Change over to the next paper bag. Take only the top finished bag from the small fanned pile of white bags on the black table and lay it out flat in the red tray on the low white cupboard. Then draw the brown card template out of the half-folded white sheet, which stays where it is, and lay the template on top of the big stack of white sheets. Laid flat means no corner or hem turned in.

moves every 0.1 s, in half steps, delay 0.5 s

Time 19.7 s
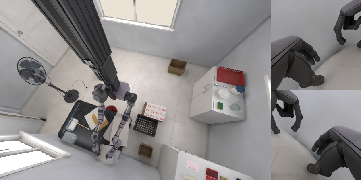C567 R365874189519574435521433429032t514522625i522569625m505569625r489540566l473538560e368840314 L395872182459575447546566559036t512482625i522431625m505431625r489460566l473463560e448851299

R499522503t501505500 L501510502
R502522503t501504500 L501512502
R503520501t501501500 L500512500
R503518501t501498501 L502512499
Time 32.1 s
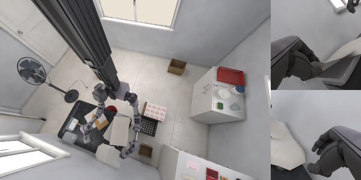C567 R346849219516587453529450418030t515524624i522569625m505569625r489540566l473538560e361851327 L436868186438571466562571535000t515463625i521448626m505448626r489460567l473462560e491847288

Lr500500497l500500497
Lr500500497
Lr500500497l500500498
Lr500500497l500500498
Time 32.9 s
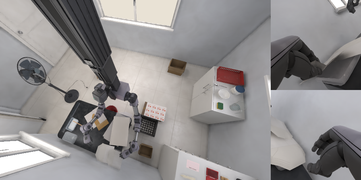C567 R346849219516587453529450418030t515524624i522569625m505569625r489540566l473538560e361851327 L436868186438571466562571535000t514462625i521448626m505450625r489460562l473462556e491847288

Lr500499499
R494484513500494500500 L496484498l500499499
R483454532500484500500 L492454495r500499499l500499499
R473428548501476502500 L490428495r500499499
R469420552503472501500 L490420495
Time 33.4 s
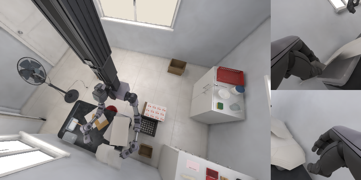C567 R346849219516587453529450418030t515524624i522569625m505569625r489540566l473538560e361851327 L436868186438571466562571535000t514462625i521448626m505450625r488459557l473461552e491847288

R473418555503472501500 L497416499
R475420554503472501500 L505412504
R475422554503472501500 L512410516
R473422555503472501500 L515412531
R471420556502472499500 L518418550500498500500
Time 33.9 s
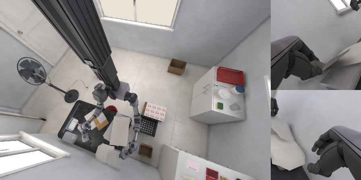C567 R343841225520587455537450421030t515524624i522569625m505569625r489540566l473538560e354850328 L435860185438571466562571535000t514462625i521448626m505450625r488458556l472460551e491847287

R471418556502472499500 L522422569
R480438543502478499500 L522430580500496500500
R491468523 L523430582
R499492506502496499500 L524428584500496500500
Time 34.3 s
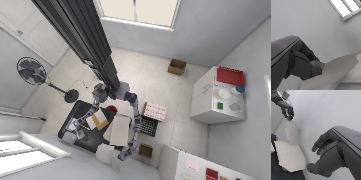C567 R338825236527588461552452429030t515524624i522569625m505569625r489540566l473538560e336844328 L435842186438571466562571535000t514462625i521448626m505450625r488457556l472460551e493845286

L523428582
L517444568501498502500
L506472536
hold
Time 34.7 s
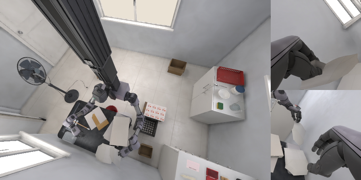C567 R333809247534588467564453440030t515524624i522569625m505569625r489540566l473538560e321834330 L439826199439571464561570536000t514462625i521448626m505450625r488457556l472460551e504846292

hold
hold
L502500499
hold
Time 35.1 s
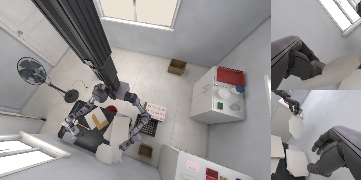C567 R333808248535588468565453440030t515524624i522569625m505569625r489540566l473538560e320833330 L444812215440571463561570537000t515462625i521448626m505450625r488457556l472460551e522841299

L502500499
hold
hold
hold
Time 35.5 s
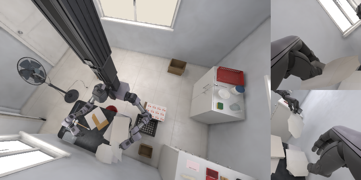C567 R333808248534588468565453440030t515524624i522569625m505569625r489540566l473538560e320833330 L444811216440571463560571538000t515462625i521448626m505450625r488457556l472460551e523841299

hold
hold
L500498500
R500490500e500490500 L500490500e500490500
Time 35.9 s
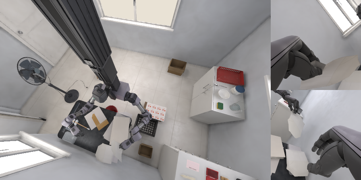C567 R333808248534588468565453440030t515524624i522569625m505569625r489540566l473538560e320833330 L444811216440571463560571538000t515462625i521448626m505450625r488457556l472460551e523840299

R500474500e500474500 L500474500e500474500
R500458500e500458500 L500458500e500458500
R500448500e499450498 L500446500e501450497
R500446500e500448496 L500444500e500450496
R500450500e501452497 L500450500e500454496
R500456500e499456498 L500456500e499458498
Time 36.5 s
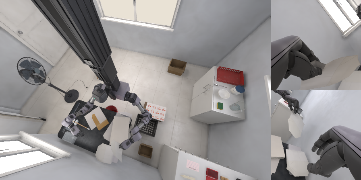C567 R333808248535588468565453440030t515524624i522569625m505569625r489540566l473538560e320832330 L444810216440571463560571538000t515462625i521448626m505450625r488457556l472460551e523840299

R500460500e500460500 L500462500e501460502
R500472500e502466506 L500474500e500464507
L500490500
hold
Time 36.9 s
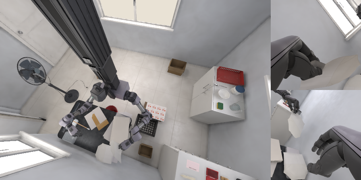C567 R333797248534588468565453440030t515524624i522569625m505569625r489540566l473538560e320823329 L444800216440571463560571538000t515462625i521448626m505450625r488457556l472460551e523830298

hold
hold
hold
hold
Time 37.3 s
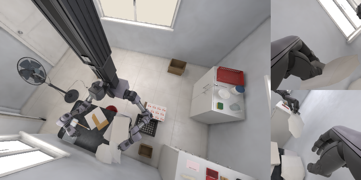C567 R333789248534588468565453440030t515524624i522569625m505569625r489540566l473538560e320814329 L444792216440571463560571538000t515462625i521448626m505450625r488457556l472460551e523822299

hold
hold
hold
hold
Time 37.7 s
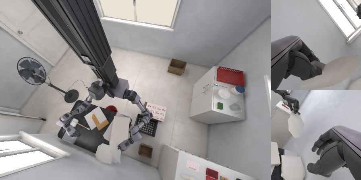C567 R333789248534588468565453440030t515524624i522569625m505569625r489540566l473538560e320814330 L444792216440571463560571538000t515462625i521448626m505450625r488457556l472460551e523821299

hold
hold
hold
hold
